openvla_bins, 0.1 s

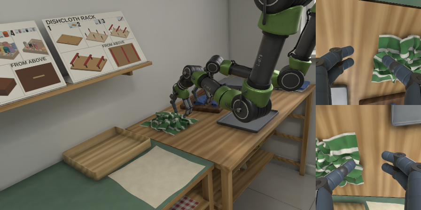R 243 -21 1374, 4 90 43, 71 28 -65, 44, tips 0 -31 146, 12 31 147, -12 30 146. L 117 37 1264, 4 90 43, -72 -27 63, 48, tips 0 32 145, 12 -33 146, -12 -32 146. Base. Camera 635, -12 -93 -35

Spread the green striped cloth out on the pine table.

124 131 135 126 129 127 80 128 129 129 128 126 128 128 126 128 123 131 135 127 127 126 79 128 127 128 128 128 128 128 129 128 128 128 128
